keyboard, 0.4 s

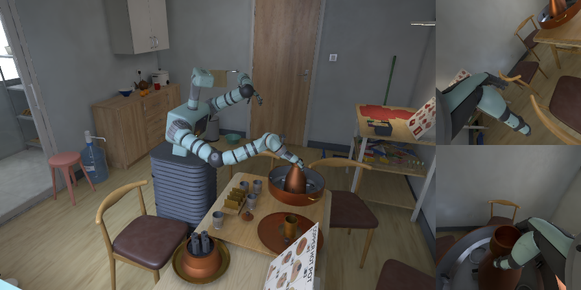R 402 682 1215, 47 82 33, 57 0 -82, 48, tips 11 8 105, 17 67 105, 2 70 105. L 262 556 1947, 0 100 0, -88 0 47, 81, tips 13 10 103, 18 -89 104, 3 -90 105. Base. Camera 1658, -1 42 91, 100 1 0

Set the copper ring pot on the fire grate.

R> a45 r34 s38 e5 x15
